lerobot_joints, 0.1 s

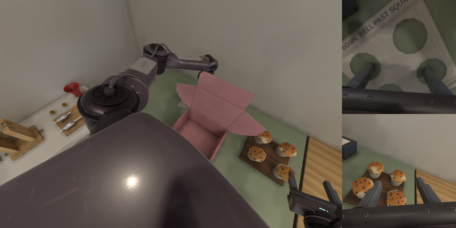R joints -32 39 5 137 -13 -26 14, 479 -203 200, 89 30 -33, 42 -81 40, 70. L joints 74 46 -93 63 -72 -4 0, 549 358 12, 0 0 -100, -96 28 0, 98. Torso joints 799. Base. Head 54 58. Camera 95 56 646, 31 43 -85, 81 -59 0
{"right_j1.pos": -31.7, "right_j2.pos": 38.5, "right_j3.pos": 5.2, "right_j4.pos": 136.6, "right_j5.pos": -12.8, "right_j6.pos": -25.9, "right_j7.pos": 14.0, "right_grip.pos": 64, "left_j1.pos": 73.7, "left_j2.pos": 45.9, "left_j3.pos": -92.7, "left_j4.pos": 62.9, "left_j5.pos": -71.9, "left_j6.pos": -3.6, "left_j7.pos": 0.2, "left_grip.pos": 89, "t1.pos": 799.0, "forward.pos": 0.0, "left.pos": 0.0, "turn_left.pos": 0.0, "pan.pos": 53.9, "tilt.pos": 57.6}

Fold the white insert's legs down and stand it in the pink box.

{"right_j1.pos": -31.8, "right_j2.pos": 38.5, "right_j3.pos": 5.2, "right_j4.pos": 136.7, "right_j5.pos": -12.8, "right_j6.pos": -25.9, "right_j7.pos": 14.0, "right_grip.pos": 64, "left_j1.pos": 73.5, "left_j2.pos": 46.1, "left_j3.pos": -92.7, "left_j4.pos": 63.1, "left_j5.pos": -71.7, "left_j6.pos": -3.6, "left_j7.pos": 0.2, "left_grip.pos": 53, "t1.pos": 798.9, "forward.pos": 0.0, "left.pos": -0.2, "turn_left.pos": 0.0, "pan.pos": 53.9, "tilt.pos": 57.6}
